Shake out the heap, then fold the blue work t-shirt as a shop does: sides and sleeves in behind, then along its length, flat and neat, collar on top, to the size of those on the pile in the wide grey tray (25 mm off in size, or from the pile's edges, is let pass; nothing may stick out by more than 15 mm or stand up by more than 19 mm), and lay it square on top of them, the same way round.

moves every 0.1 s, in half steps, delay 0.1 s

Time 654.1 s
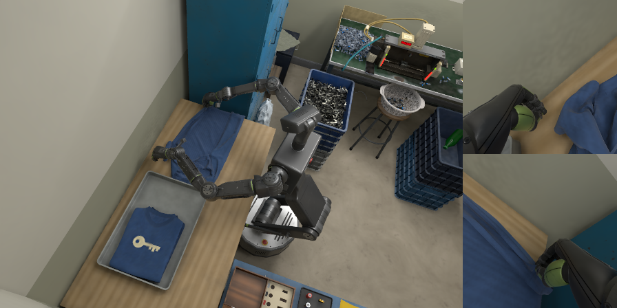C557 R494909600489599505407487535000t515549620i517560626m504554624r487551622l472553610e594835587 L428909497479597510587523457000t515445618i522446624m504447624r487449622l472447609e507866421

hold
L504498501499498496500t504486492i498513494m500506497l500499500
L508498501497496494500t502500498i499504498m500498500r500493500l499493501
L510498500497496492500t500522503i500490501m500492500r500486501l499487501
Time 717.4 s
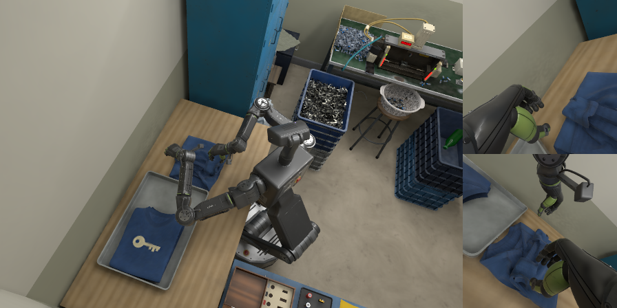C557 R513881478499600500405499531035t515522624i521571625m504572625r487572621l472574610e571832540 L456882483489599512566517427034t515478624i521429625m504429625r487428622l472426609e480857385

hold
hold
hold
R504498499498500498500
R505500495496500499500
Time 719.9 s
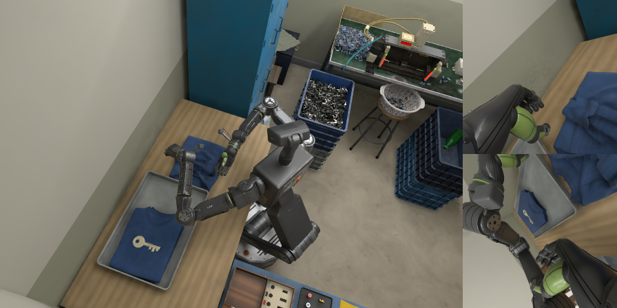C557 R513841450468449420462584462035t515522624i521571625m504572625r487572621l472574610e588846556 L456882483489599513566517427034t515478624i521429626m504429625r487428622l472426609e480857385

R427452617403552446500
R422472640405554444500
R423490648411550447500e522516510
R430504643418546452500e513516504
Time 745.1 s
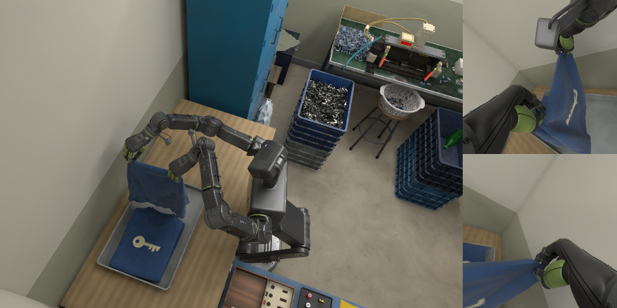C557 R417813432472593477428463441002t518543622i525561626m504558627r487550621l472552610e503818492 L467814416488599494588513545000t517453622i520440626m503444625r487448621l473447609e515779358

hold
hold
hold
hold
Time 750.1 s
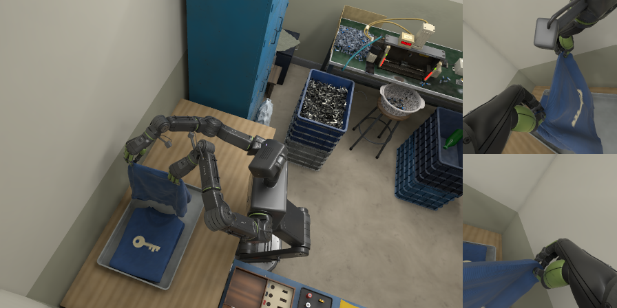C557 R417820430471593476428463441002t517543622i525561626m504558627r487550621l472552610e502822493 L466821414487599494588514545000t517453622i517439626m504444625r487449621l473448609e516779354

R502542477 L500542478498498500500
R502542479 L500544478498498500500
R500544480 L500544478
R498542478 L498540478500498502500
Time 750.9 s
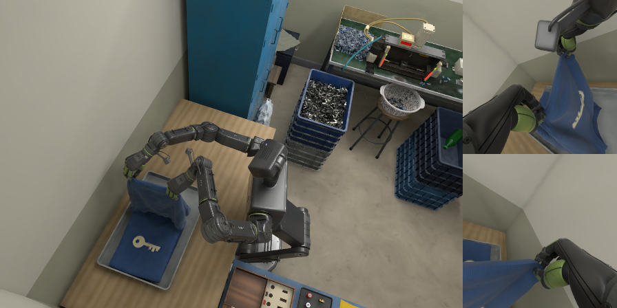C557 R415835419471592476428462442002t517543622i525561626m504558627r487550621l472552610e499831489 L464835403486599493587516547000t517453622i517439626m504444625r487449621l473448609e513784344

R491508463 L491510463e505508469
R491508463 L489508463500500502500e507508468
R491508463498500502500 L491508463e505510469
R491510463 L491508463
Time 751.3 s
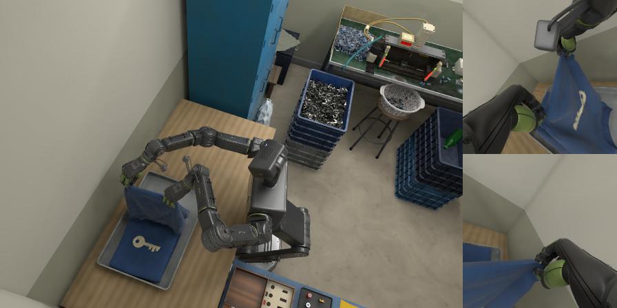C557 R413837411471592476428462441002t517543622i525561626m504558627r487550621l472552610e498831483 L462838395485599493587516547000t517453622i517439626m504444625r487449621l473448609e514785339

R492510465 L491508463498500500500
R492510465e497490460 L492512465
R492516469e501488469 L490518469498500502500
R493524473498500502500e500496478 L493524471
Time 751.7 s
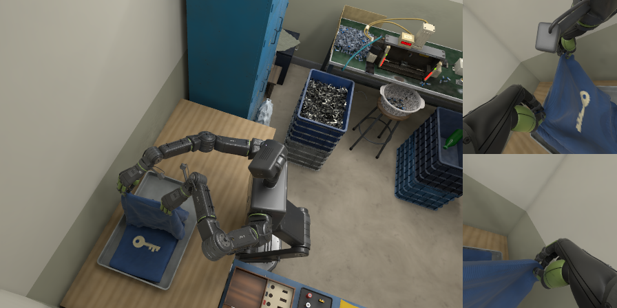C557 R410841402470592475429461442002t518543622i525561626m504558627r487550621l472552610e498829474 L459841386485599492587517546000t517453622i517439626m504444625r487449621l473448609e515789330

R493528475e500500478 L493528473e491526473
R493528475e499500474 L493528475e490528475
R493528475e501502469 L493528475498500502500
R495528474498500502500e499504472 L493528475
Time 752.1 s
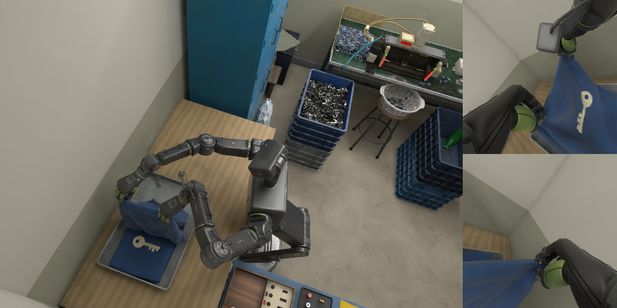C557 R408848396469592475429460442002t518543622i525561626m504558627r487550621l472552610e498829468 L457848380484598491587518546000t517453622i517439626m504444625r487449621l473448609e514794324

R495528474e500506467 L493528475
R496524478 L496526476
R499514486 L497516484
hold
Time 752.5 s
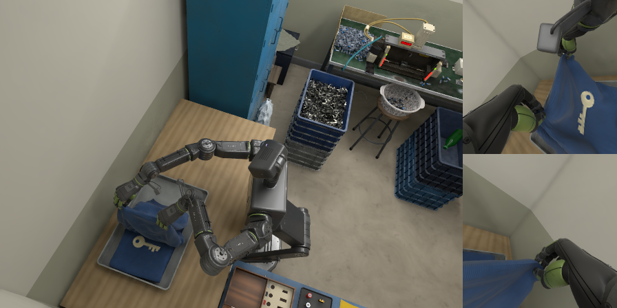C557 R406853391469591474429460442002t518543622i525561626m504558627r487550621l472552610e498831463 L456854375484598491587518546000t517453622i517439626m504444625r487449621l473448609e514798320

hold
hold
hold
hold
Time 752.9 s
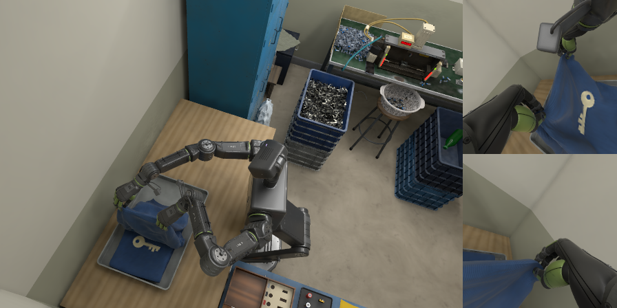C557 R406853391469591474429459442002t518543622i525561626m504558627r487550621l472552610e498831463 L455854375484598491587519546000t517453622i517439626m504444625r487449621l473448609e514798320

R504498501 L502496502
hold
L501496504
hold
hold
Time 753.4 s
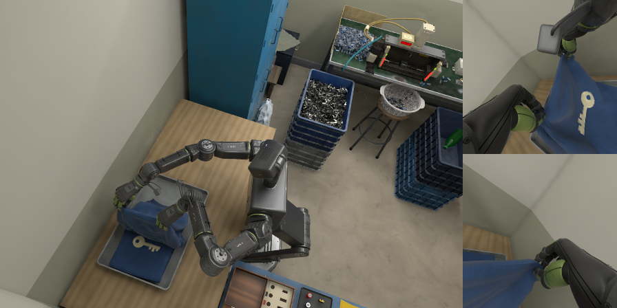C557 R406853391469591474429459442002t518543622i525561626m504558627r487550621l472552610e498831463 L455854375484598491587519546000t517453622i517439626m504444625r487449621l473448609e514798321

hold
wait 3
R507486517 L507486515
R510476531 L511474528
R511470539500500500500 L513470536
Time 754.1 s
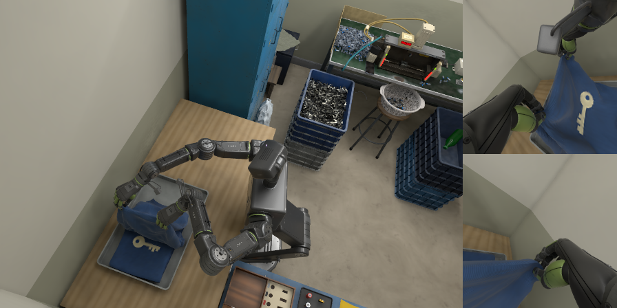C557 R407851394469591474429459442002t518543622i525561626m504558627r487550621l472552610e498830467 L456851378484598491587519546000t517453622i517439626m504444625r487449621l473448609e513796323

R513470536 L511470537
R512470532 L510472535
R512472530502500500500 L512472530502498500500
R512470530 L512472530
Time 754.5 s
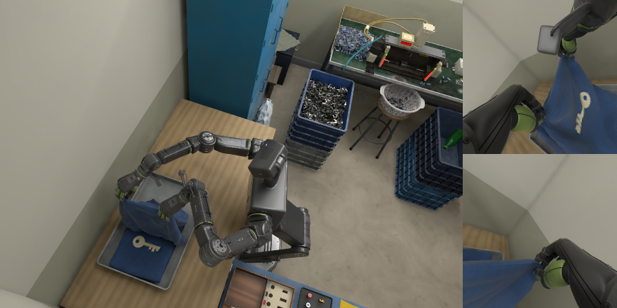C557 R408845401469592475429460442002t518543622i525561626m504558627r487550621l472552610e498827474 L458846385484598492586518547000t517453622i517439626m504444625r487449621l473448609e512793329

R510470533 L510472533
R510472535500500498500 L510472533e501480530
R512474534 L512474534
R513476538 L513478538500500498500
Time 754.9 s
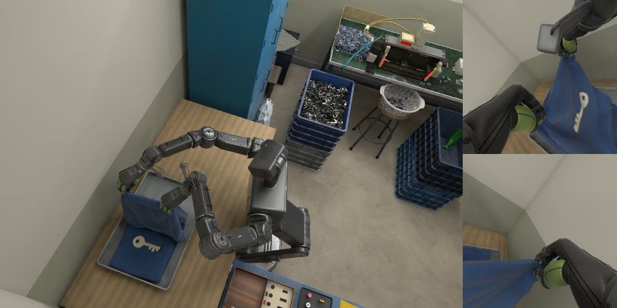C557 R410840408470592475429461442002t518543622i525561626m504558627r487550621l472552610e499825480 L459840392484598492586518547000t517453622i517439626m504444625r487449621l473448609e512789335

R513480540 L512482543
R514484542e506488535 L512484543
R514486544502500498500e510490535 L514486542
R514484544 L514486544502500500500
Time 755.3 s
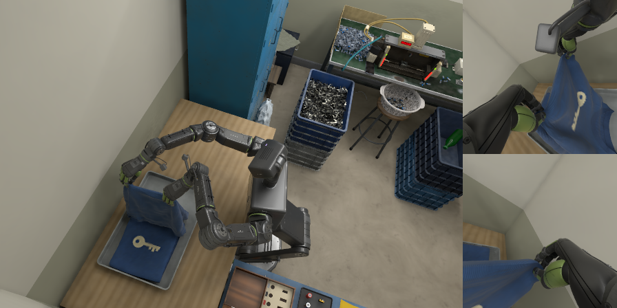C557 R412837416470592476429461442002t518543622i525561626m504558627r487550621l472552610e500823486 L461837399485598492586517547000t517453622i517440626m504444625r487449621l473448609e511787341

R516484542 L514484544
R514484542 L511484541
R513486538 L513486538500502498500
R510490525 L509492525
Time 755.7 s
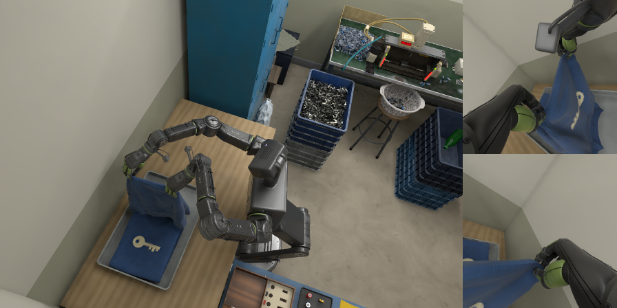C557 R414834426470592476428462441002t518543622i525561626m504558627r487550621l472552610e503822496 L464834410486599492587516547000t517453622i517440626m504444625r487449621l473448609e511784351

L503496508
hold
hold
hold
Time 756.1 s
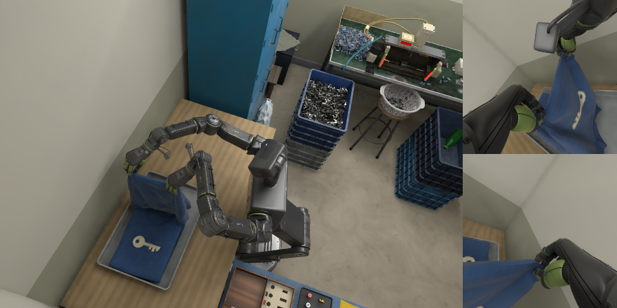C557 R415834427471593476428462441002t518543622i525561626m504558627r487550621l472552610e503822497 L464834411486599492587516547000t517453622i517440626m504444625r487449621l473448609e510784352

hold
R502498500 L504498499
L504498497
R502498498
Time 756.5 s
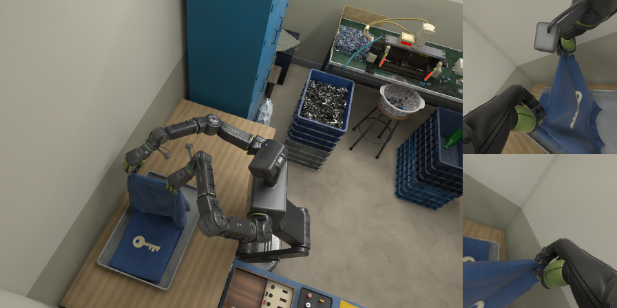C557 R415834427471593476428462441002t518543622i525561626m504558627r487550621l472552610e503822496 L464834411486599492587516547000t517453622i517440626m504444625r487449621l473448609e510784351

hold
hold
hold
hold
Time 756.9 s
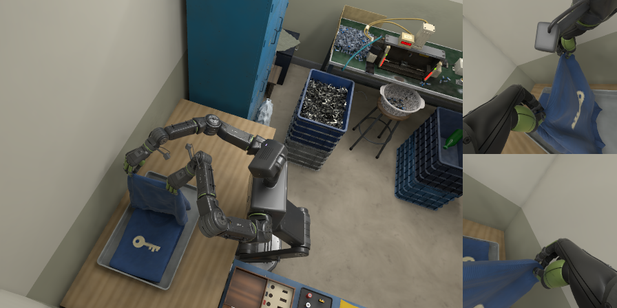C557 R414834427471593476428462441002t518543622i525561626m504558627r487550621l472552610e503823496 L464834411486599492587516547000t517453622i517440626m504444625r487449621l473448609e511784351

hold
hold
hold
hold
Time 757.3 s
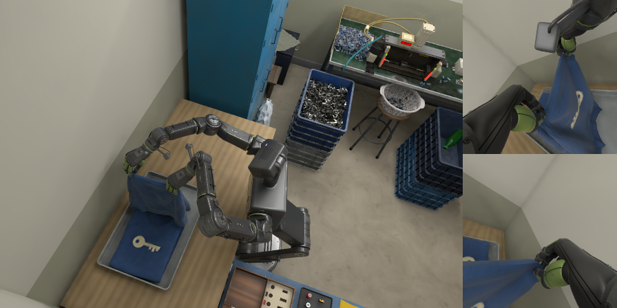C557 R414834427471593476428462441002t518543622i525561626m504558627r487550621l472552610e503823496 L464834411486599492587516547000t517453622i517440626m504444625r487449621l473448609e510784351

hold
hold
hold
hold
hold
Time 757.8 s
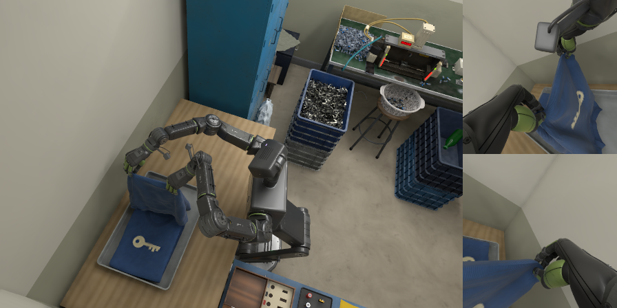C557 R414834427471593476428462441002t518543622i525561626m504558627r487550621l472552610e503823496 L464834411486599492587516547000t517453622i517440626m504444625r487449621l473448609e510784351

hold
R501508494 L501510494e499500496
R498520486 L498522488e496504491
R497528482 L495528485
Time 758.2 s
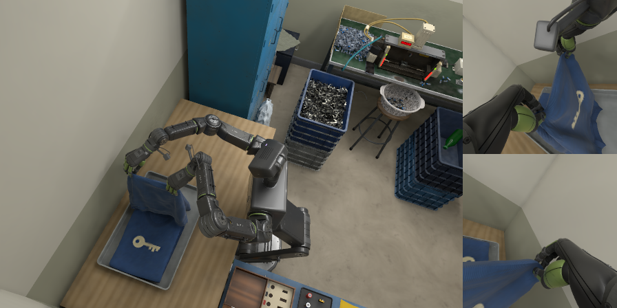C557 R414836425470592476428462441002t518543622i525561626m504558627r487550621l472552610e503823496 L464837410486599492587516546000t517453622i517440626m504444625r487449621l473448609e510785350

R497528482502500498500 L495528483502498500500
R499526484 L497526484
R499524484 L499526482
R496520476498500502500 L496520476
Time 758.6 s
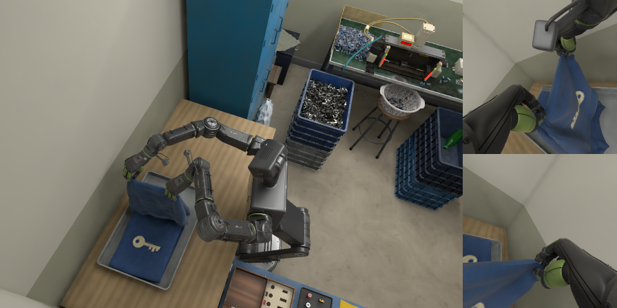C557 R413842422471593477428463441002t518543622i525561626m504558627r487550621l472552610e501826493 L462843406486599493587516547000t517453622i517440626m504444625r487449621l473448609e509787347

R494514469 L492512469
R492508465 L492508465
R492506465498500502500 L491508463498500502500
R492508465 L492508465
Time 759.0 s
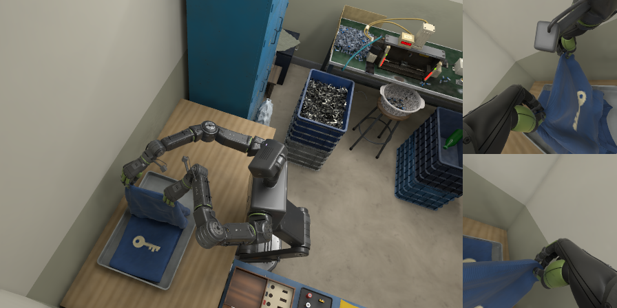C557 R411845415470592476428462441002t518543622i525561626m504558627r487550621l472552610e500828487 L460846399486599493587516547000t517453622i517440626m504444625r487449621l473448609e508790341

R492510467e494500465 L492508467e505508473
R492508467498500502500 L490508467e507508472
R492506467 L492508465e505510471
R492508467498500502500 L492508465
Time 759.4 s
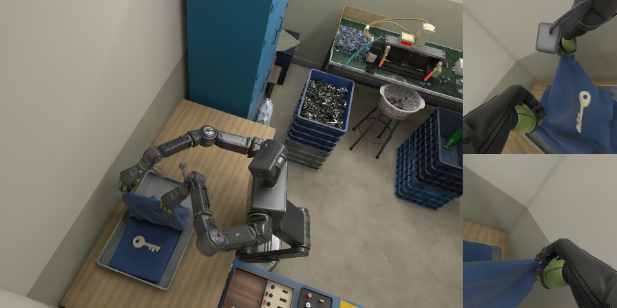C557 R408848407470592475429461442002t518543622i525561626m504558627r487550621l472552610e498828480 L458848391485599493587517547000t517453622i517440626m504444625r487449621l473448609e510792334

R492510467 L492510467498500502500
R494514469498500502500 L493514471
R495516472 L493516473
R496516476498502502500 L495516474
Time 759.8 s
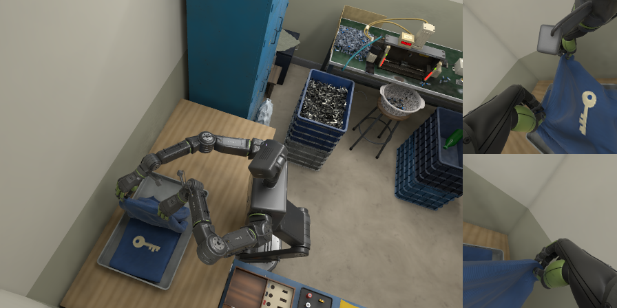C557 R406851400469591474429459442002t518543622i525561626m504558627r487550621l472552610e498830472 L455852384484598492586518547000t517453622i517440626m504444625r487449621l473448609e511795328

R496518476498502502500 L496518476
R495518474498500502500 L495518474498500502500
R495518474498500502500 L493518475
R497518474498500502500 L495518474
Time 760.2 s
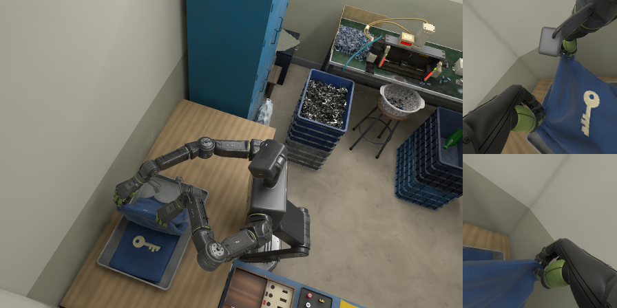C557 R405856394467591474430458443002t518543622i525561626m504558627r487550621l472552610e498833465 L454856378483598491586519547000t517453622i517440626m504444625r487449621l473448609e511798323

R498516478498500502500 L496516476e505510483
R500508488498500502500 L498510486
L502500498
hold
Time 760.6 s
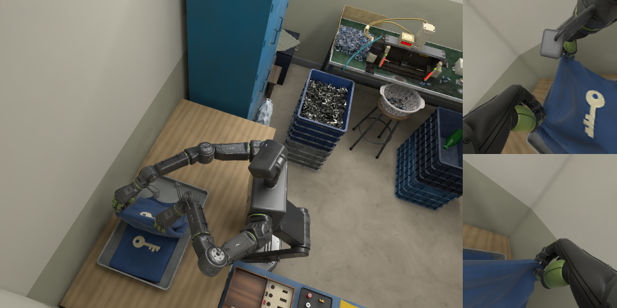C557 R404858390466590473430457443002t518543622i525561626m504558627r487550621l472552610e498835461 L453859374483598492586519547000t517453622i517440626m504444625r487449621l473448609e512799321

hold
hold
R504498501
hold
L503496504
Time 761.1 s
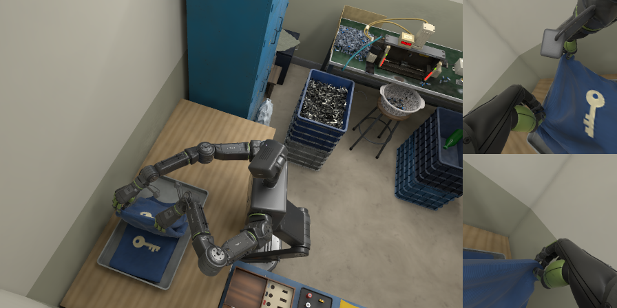C557 R404858390466590473430457443002t518543622i525561626m504558627r487550621l472552610e498835461 L453859374483598491586519547000t517453622i517440626m504444625r487449621l473448609e512799321

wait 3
L502498502
hold
hold
R505496503
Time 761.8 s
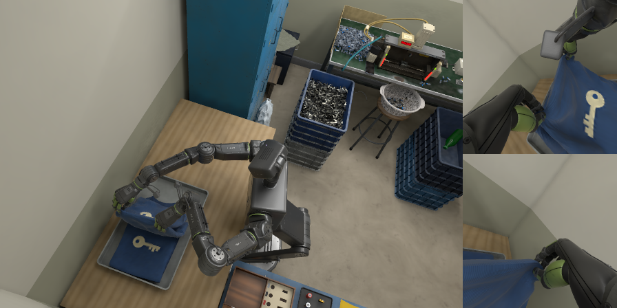C557 R404858390466590473430457443002t518543622i525561626m504558627r487550621l472552610e498835461 L453859375483598491586519547000t517453622i517440626m504444625r487449621l473448609e512799321

R505496505 L503498504
R504496509 L501498506 B500500502
R504498511 L500496510500502500500 B500500504
R504498513500502500500 L500496512 B500501505
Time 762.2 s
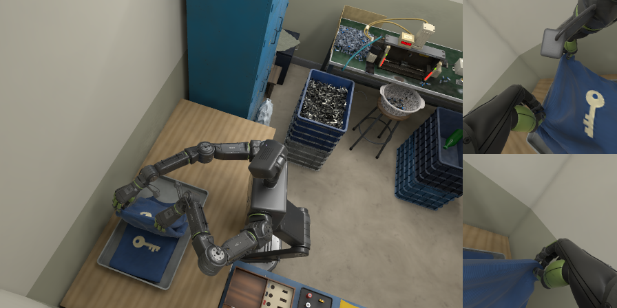C557 R404858390466590472430457443002t518543622i525561626m504558627r487550621l472552610e498835462 L453859375484598492586519547000t517453622i517440626m504444625r487449621l473448609e512799321

R503498518 L501498514500502502500 B500501505
R502496522500504500500 L499498516500504502500 B500501507
R503496526 L499498518 B500501509
R501496530498504500500 L498496521498504500500 B500501510
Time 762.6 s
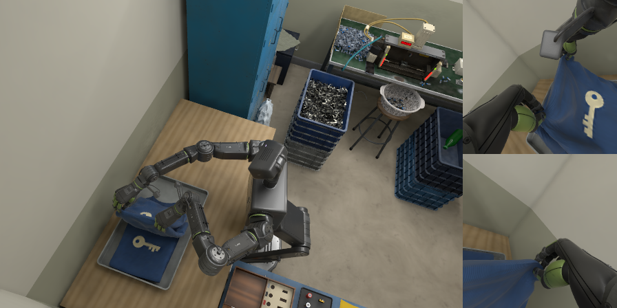C557 R404858390466590473430457443002t518543622i525561626m504558627r487550621l472552610e496835465 L453859375483598492586519547000t517453622i517440626m504444625r487449621l473448609e512799321

R502498532500504500500 L498496523498504500500 B500502511
R502498534500504500500 L497496527500504500500 B500502512
R500496536500506500500 L497498529500506500500 B500502513
R501496540500506500500e502492536 L495498531500506500500 B500502514
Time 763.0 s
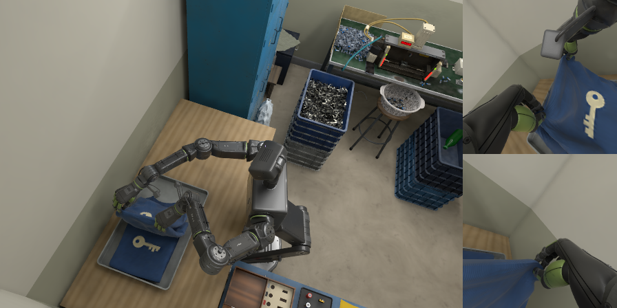C557 R404858390466590473430457443002t518543622i525561626m504558627r487550621l472552610e494835468 L453859375483598491586519547000t517453622i517440626m504444625r487449621l473448609e513798322

R500496545500506500500e502492536 L494496534500506500500 B500502515
R500496547500506500500e503496538 L494496536500506500500 B500502517
R501498549500506500500e503500540 L495498538500508500500 B501502518
R499498553500508500500e506496544 L495498540500508502500 B501502519
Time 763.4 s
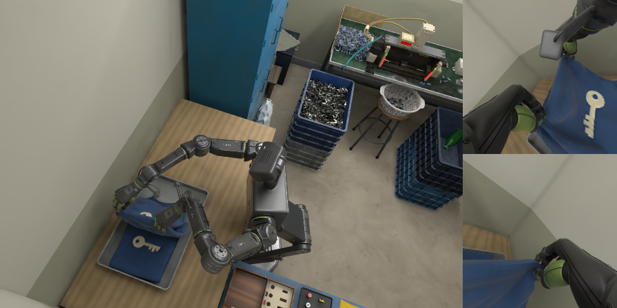C557 R404858390466590473430457443002t518543622i525561626m504558627r487550621l472552610e491833471 L453859375483598491586519547000t517453622i517440626m504444625r487449621l473448609e515798323

R498500555500508500500e503496542 L493498540500508502500 B500502519
R500496557500508500500 L493496542500508500500 B500503520
R500494557500508500500 L494496546500508500500e486494533 B500503521
R498498559500508500500 L492498544500508500500 B500503522
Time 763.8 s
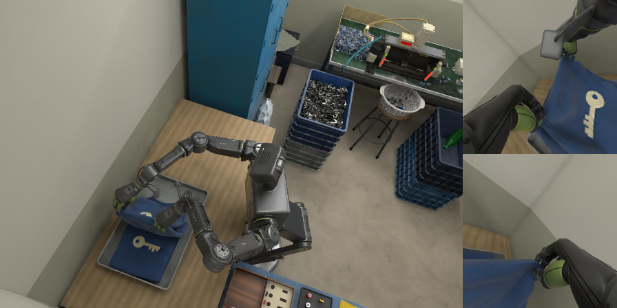C557 R404858391466590473430457443002t518543622i525561626m504558627r487550621l472552610e488832475 L453859375483598491586519547000t517453622i517440626m504444625r487449621l473448609e517797324

R499500561500508500500 L492498546500510500500 B500503522
R499498563500508500500 L492498548500510500500 B500503523
R497498563500510500500e510492547 L492498548500510500500 B500503523
R499498565500510500500 L490498548500510502500 B500503524
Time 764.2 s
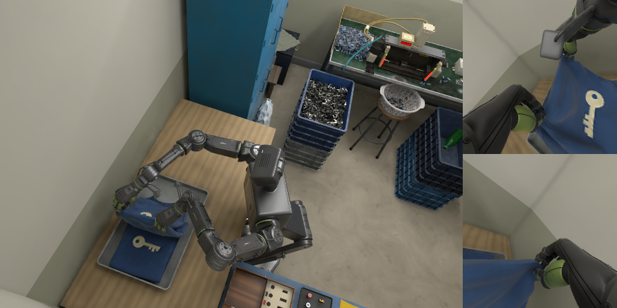C557 R404858391466590473430457443002t518543622i525561626m504558627r487550621l472552610e485831477 L453859375484598491586519547000t517453622i517440626m504444625r487449621l473448609e519797325

R499496565500510500500 L490496548500510502500 B500503524
R498498565500510500500 L492498548500510500500 B500503524
R498496565500510500500 L493498550500510500500e484500537 B500504525
R498496565500510500500 L491498550500510500500e484498537 B501504525
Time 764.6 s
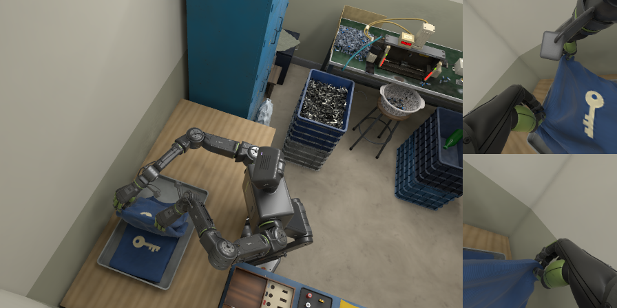C557 R404858391466590473430456443002t518543622i525561626m504558627r487550621l472552610e483831480 L453859375483598491586519546000t517453622i517440626m504444625r487449621l473448609e522798326

R499496565500510500500 L490496548500510502500e484502535 B501503525
R498498567500508500500 L490498548502510500500e482506534 B500503525
R498500567500508498500 L491498550502510500500 B500503525
R499496565500510500500 L493496550500510502500 B500503524
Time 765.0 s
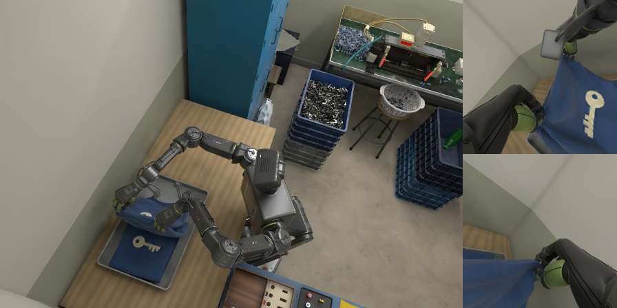C557 R404858391466590472430456443002t518543622i525561626m504558627r487550621l472552610e480831482 L453859375483598492586519547000t517453622i517440626m504444625r487449621l473448609e525798328

R499498561500510500500e516498542 L492498548500510502500 B500503524
R497498562500510500500 L492498546500508500500 B500503524
R499496561500510500500 L494498544500508500500 B500503524
R499496561502510500500 L492498546500510500500 B500504523
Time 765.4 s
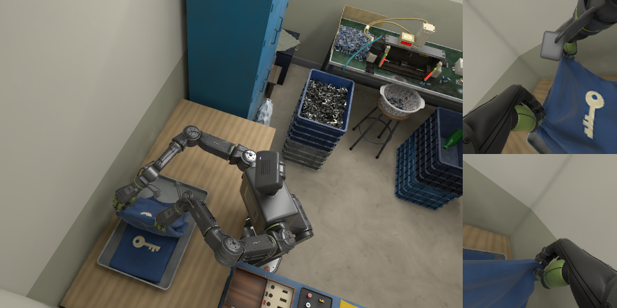C557 R404858391466590472430456443002t518543622i525561626m504558627r487550621l472552610e478831483 L453859375483598491586519547000t517453622i517440626m504444625r487449621l473448609e527799330

R498498559502508500500 L492498544500510500500e488502533 B500503522
R498496557500508500500 L493498542500508502500 B500503522
R498498557500508500500 L493496542500508502500 B500503522
R500498555500508500500 L493498542500508500500 B501503521
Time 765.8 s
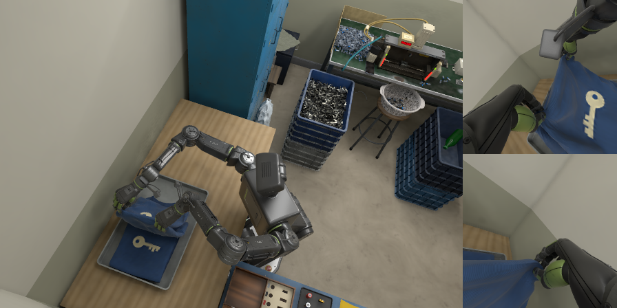C557 R404858391466590472430457443002t518543622i525561626m504558627r487550621l472552610e477832483 L453859375483598491586519547000t517453622i517440626m504444625r487449621l473448609e530800331

R501496551500508500500 L495498538500508500500 B501502520
R499496549500508500500e516496532 L495498538500508500500 B500502519
R498498547500508500500 L494496536500508500500 B500503519
R500496547500506500500 L496496535500508502500 B500503518
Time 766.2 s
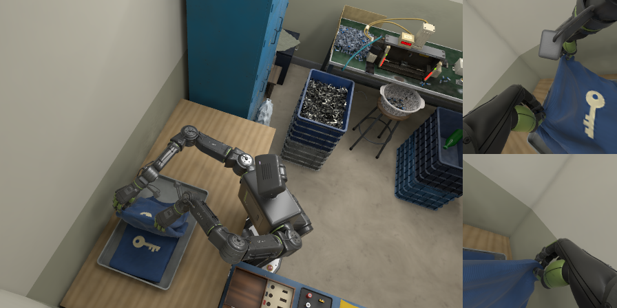C557 R404858390466590472430457443002t518543622i525561626m504558627r487550621l472552610e476832484 L453859375484598491586519547000t517453622i517440626m504444625r487449621l473448609e532801333

R501496540500506500500 L495498531502506502500 B500502516
R499496539500506500500 L495498527502506500500 B500502515
R499498539500506500500 L497498529500506500500 B500502514
R500498533500504500500 L498498525500506500500e494500523 B500502513
